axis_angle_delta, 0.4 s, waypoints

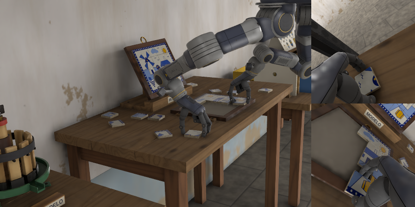R 322 -69 31, -8 1 -100, 100 0 -8, 50, tips 16 12 124, 24 77 126, 7 77 125, -10 43 56, -22 42 51. L 328 343 14, 0 0 -100, 99 16 0, 67, tips 15 -5 124, 24 -87 125, 6 -87 125, -10 -40 66, -22 -39 60. Base. Camera -366 1534 522, 56 -78 -27, -82 -57 -5

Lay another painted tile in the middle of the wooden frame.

right position: 0.0 0.0 0.0; rotation: -0.08 -1.00 -0.01 3.0; gripper: 5.7; thumb: 0.0 -0.4 0.0; index: 0.0 0.4 0.0; middle: 0.0 0.4 0.0; ring: 0.0 0.0 0.0; little: 0.0 0.0 0.0
left position: 0.0 0.0 -0.2; rotation: -0.70 -0.71 0.01 0.5; gripper: 3.7; thumb: 0.0 -0.4 0.0; index: 0.0 0.9 0.0; middle: 0.0 1.2 0.1; ring: 0.0 0.1 -0.1; little: 0.1 -0.1 -0.1
base: 0.0 0.0 0.0
